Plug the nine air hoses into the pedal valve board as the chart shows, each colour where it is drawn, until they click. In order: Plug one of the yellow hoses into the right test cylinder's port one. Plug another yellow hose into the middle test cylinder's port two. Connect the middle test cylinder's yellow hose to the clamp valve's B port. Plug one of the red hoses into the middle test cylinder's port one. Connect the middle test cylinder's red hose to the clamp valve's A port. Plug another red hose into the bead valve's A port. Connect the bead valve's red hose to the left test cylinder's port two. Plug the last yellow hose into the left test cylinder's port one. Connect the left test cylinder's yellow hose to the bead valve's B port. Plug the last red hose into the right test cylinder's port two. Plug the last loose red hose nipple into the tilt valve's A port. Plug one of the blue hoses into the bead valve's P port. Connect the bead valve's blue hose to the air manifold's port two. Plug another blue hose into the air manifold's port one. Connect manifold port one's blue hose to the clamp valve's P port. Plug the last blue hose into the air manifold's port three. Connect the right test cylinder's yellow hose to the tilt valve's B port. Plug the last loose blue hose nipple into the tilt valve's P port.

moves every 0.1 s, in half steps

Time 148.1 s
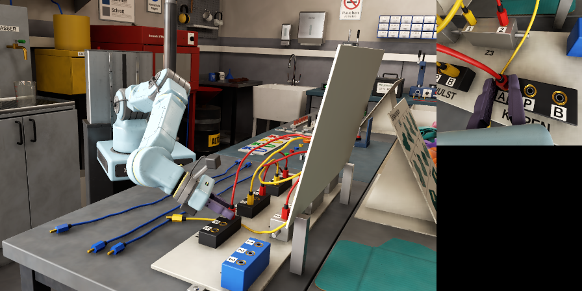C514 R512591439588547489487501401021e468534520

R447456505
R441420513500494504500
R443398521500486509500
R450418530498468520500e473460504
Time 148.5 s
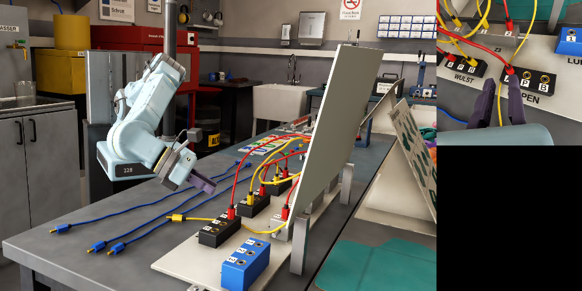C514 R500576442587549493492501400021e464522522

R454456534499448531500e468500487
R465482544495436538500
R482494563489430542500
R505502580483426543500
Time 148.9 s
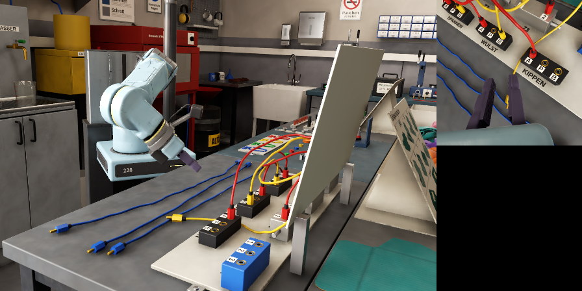C514 R492569450571567521528500404021e460520520

R524508581478426540500
R531508581471426537500
R537510579466424534500
R539510580463424530500
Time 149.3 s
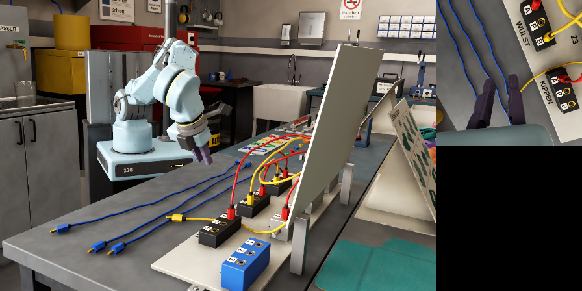C514 R498571469528590534578499438021e473512532

R539510580459424525500e582440608
R537508579456426517500e571434620
R536508576456426510500
R533508573456428506500
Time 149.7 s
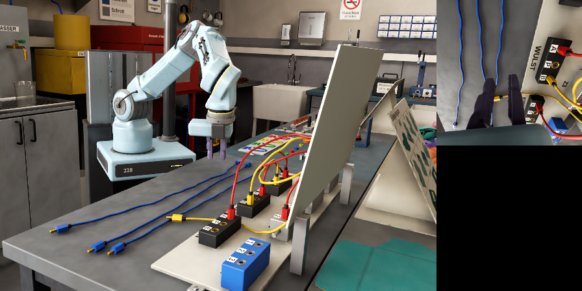C514 R506573486502599511599499490021e487497556

R533508570457434499500e519440612
R534508568460434494500e501442603
R532506567460436490500
R528506565463438484500
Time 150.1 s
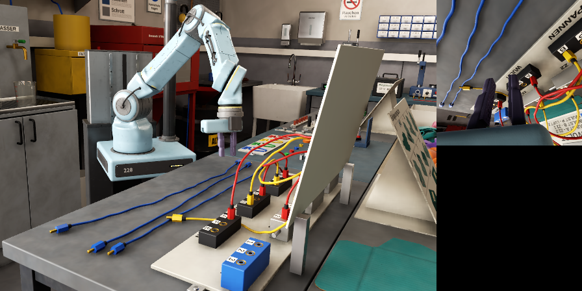C514 R513574500508598483592499538021e486484577

R527506560468444483500
R522504548476452482500
R520504543480456482500
R520502547484454484500e435470476
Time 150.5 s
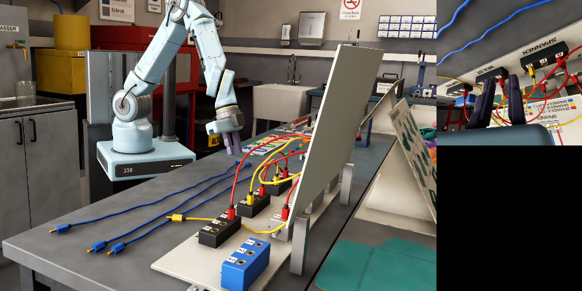C514 R518576512530591471571499571021e473474579

R525504559490444490500
R528506570496434495500
R530506575498426499500
R537510584500416500500
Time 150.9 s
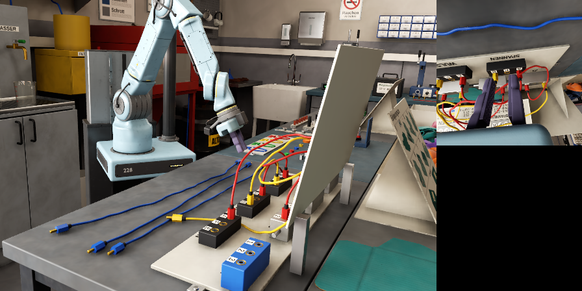C514 R524577526545588485530501595021e462471572

R537510586502414501500
R536510585502412501500
R536512585500412500500e518520476
R534518584501412498500e529526477
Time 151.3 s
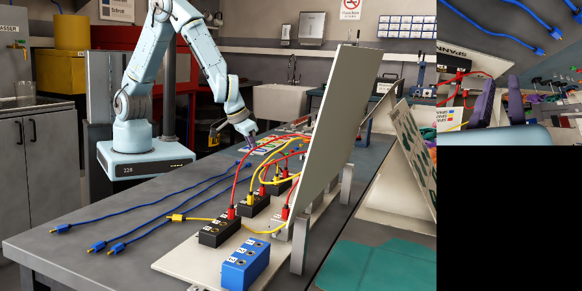C514 R532579545544589515465501594021e462474566

R532530579502414501500
R531542569502416501500
R524552552502432501500
R513556527500458500500
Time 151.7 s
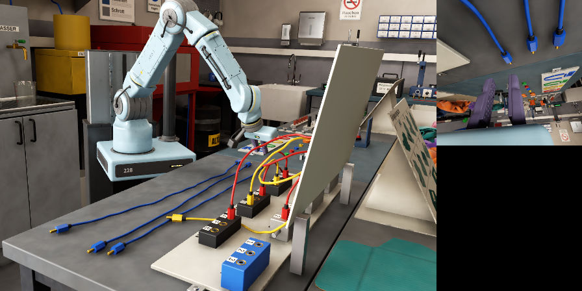C514 R538588560527588538419500558021e472483560

R505540512500480500500
hold
hold
hold
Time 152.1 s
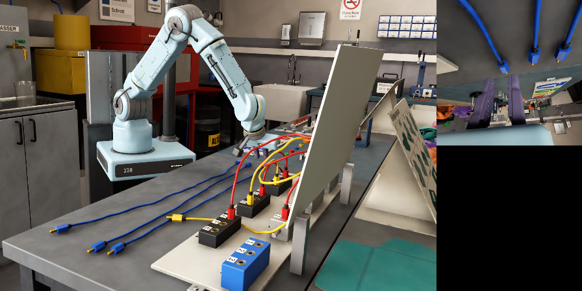C514 R539592562524588540414500550021e475486557

hold
R508526514
R514548524501500498500
R514546521
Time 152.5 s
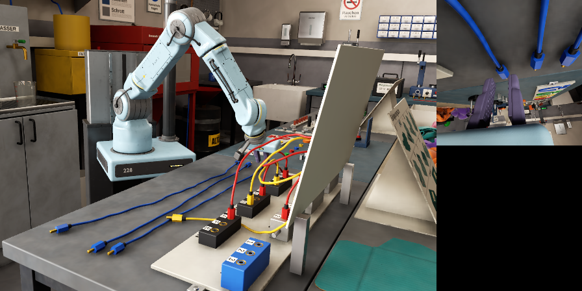C514 R541598564524588541414500551021e478490556

R504526509
R501512503500500500500
R503504499
hold
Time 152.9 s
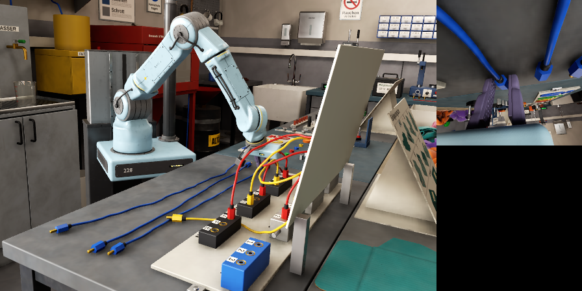C514 R541601565524588541414500551021e479492554

hold
R500500500500500500479
hold
hold
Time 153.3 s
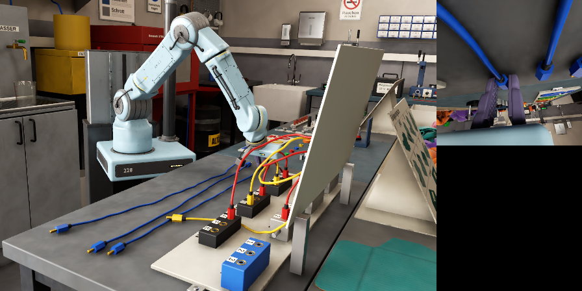C514 R542601565524588541414500551016e480492554

hold
hold
hold
hold
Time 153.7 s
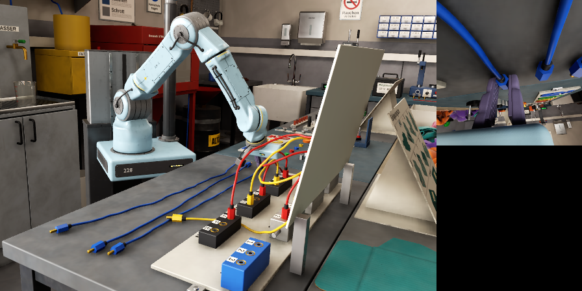C514 R542601565524588541414500551015e480492554

hold
R494480524497496501500
R488456548493492505500
R484422555482480508500
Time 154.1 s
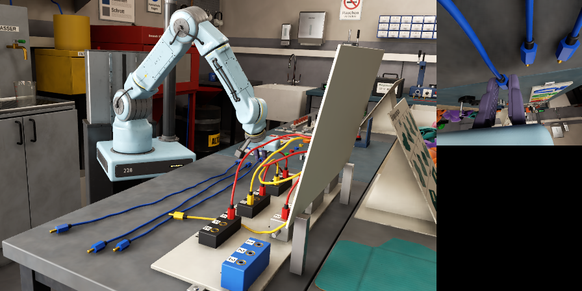C514 R540595572520590539411500547015e479488560

R486398542473470513500e482424618
R491382525466464513500
R494376503464462512500
R485384469463464510500
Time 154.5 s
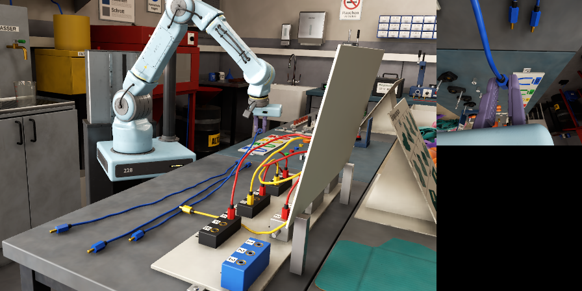C514 R538570575505598518402501521015e472473582

R473398436461464509500
R462430407460464506500
R454462384461462501500
R449484377462462500500
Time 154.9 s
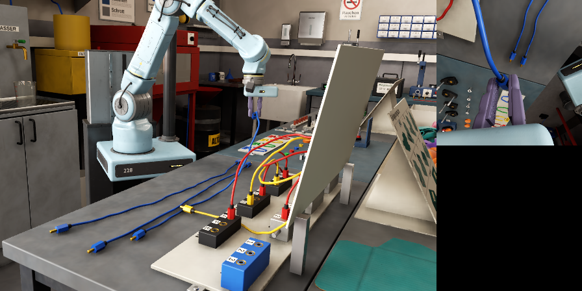C514 R529557554502599490400501493015e463467587

R448494374461462497500
R450498375461462492500
R450498375462464491500
R449498377462464486500
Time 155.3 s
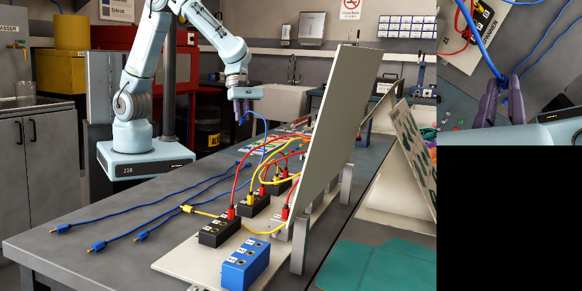C514 R518556527513593464406500466015e455465584

R450500375463462484500
R458506375466462484500
R471514373468464480500
R492528377468464478500
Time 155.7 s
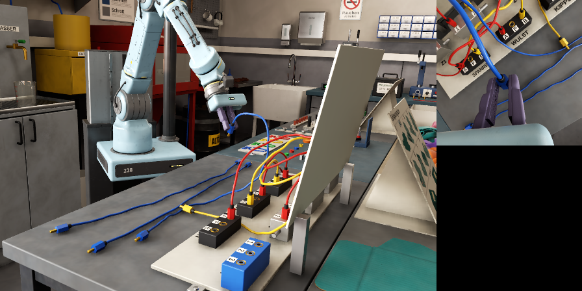C514 R510558501536579450419500442015e450465576

R513538380468462476500
R539554389471462473500e521562386
R556564401472462471500e523580378
R564572412475464471500
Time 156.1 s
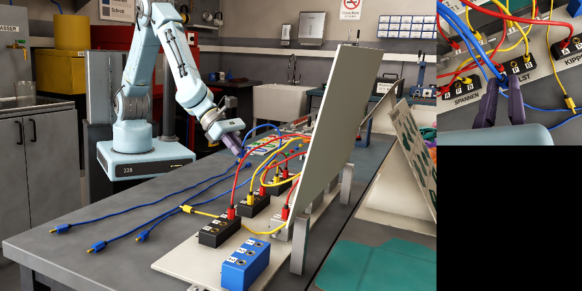C514 R517568481560561449436500423015e453478553

R562576424479466471500
R543572446488478480500
R526560469
R513534489
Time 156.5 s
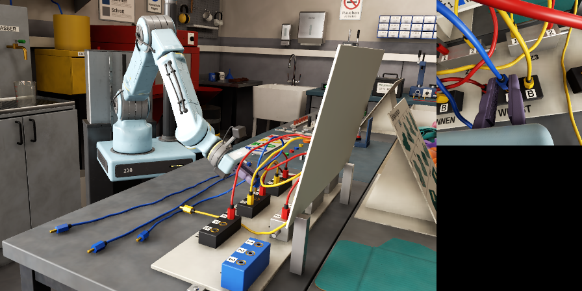C514 R528584469576547455449500414015e457496535

R505514496
hold
hold
hold
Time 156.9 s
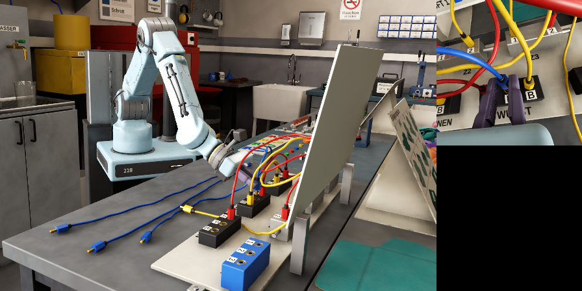C514 R528584469576547455449500414015e458497534

hold
hold
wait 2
R500506500
R502512501499500497500
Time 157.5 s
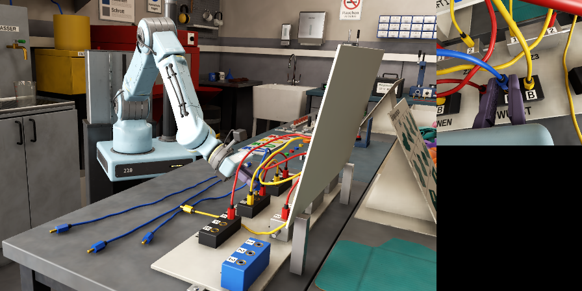C514 R528585469576547455449500414015e458498534

R502512501
R502510501
R499510502
R500514500
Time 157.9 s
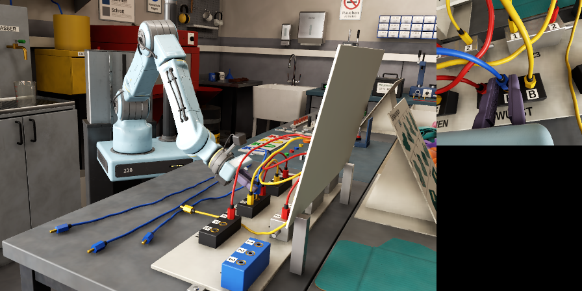C514 R528587469576546455449501414015e459499533

hold
hold
hold
R500514500
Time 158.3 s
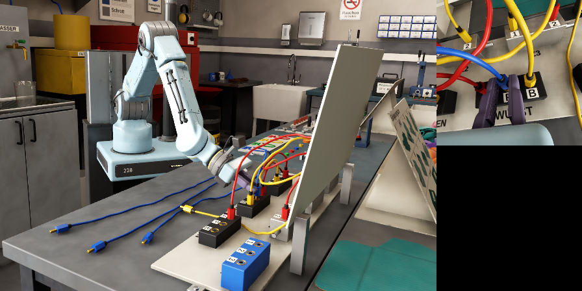C514 R528588469576546455449501414015e459500532

R500522500
R501530498
R501532498
R501532498
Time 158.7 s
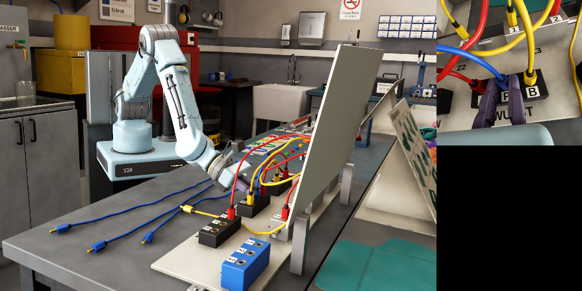C514 R528591469577544455449500414015e460502531

R500522500
R500512500
R500502500
R500500500
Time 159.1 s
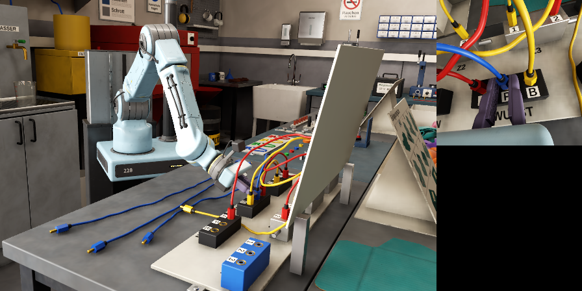C514 R528591469577546455449500414015e460502531

hold
hold
R500498500502500501510
R500498500502500501506
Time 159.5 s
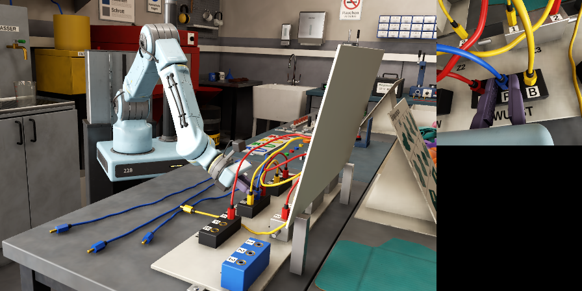C514 R528591469576546455449501414022e460502532

hold
R500500500
R487490507
R462470520
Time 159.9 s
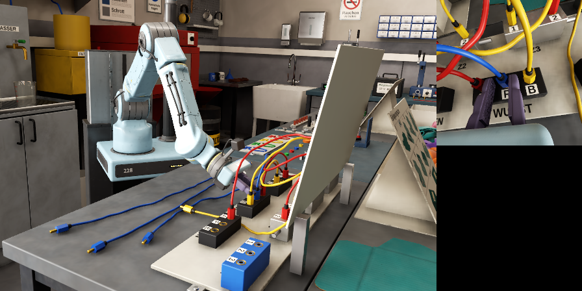C514 R526589470576547455449501414022e459501532

R446440528501506503500e462436536
R448412529503514506500e464414562
R461418526508526511500
R470446522514542517500
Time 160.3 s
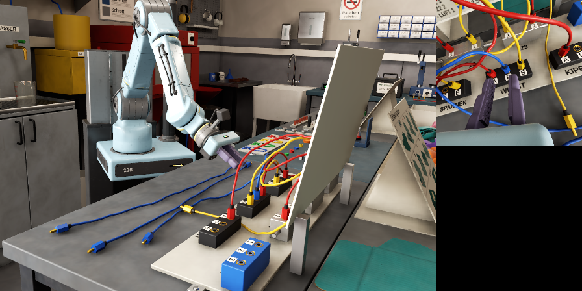C514 R515573476566553446437501423022e453484544

R473472517519554519500
R474484515520556518500e555470582
R473490513520550513500e553482570
R471494512523548512500
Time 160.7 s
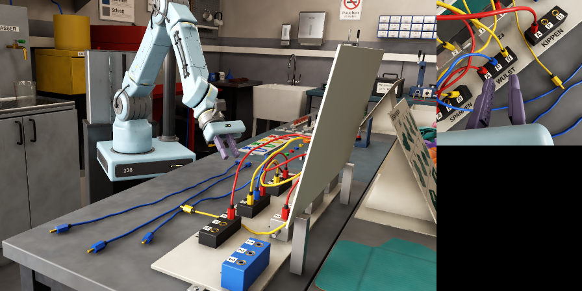C514 R509570478536568436412501452022e463477561

R472496505524552511500
R466500495529562509500e574520544
R465504485533568506500e558530515
R463504476534572505500e545538488
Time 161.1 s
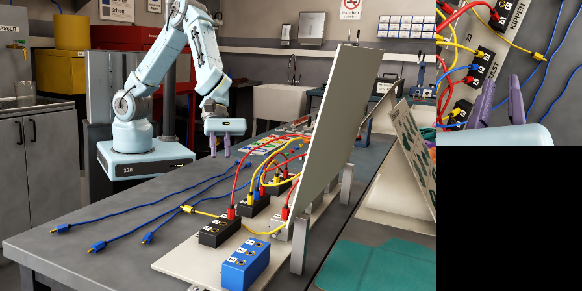C514 R501570477503583444400502497022e476480569

R467506473536572501500e536544467
R471508470537574495500
R471510469536576488500
R472510467535576482500
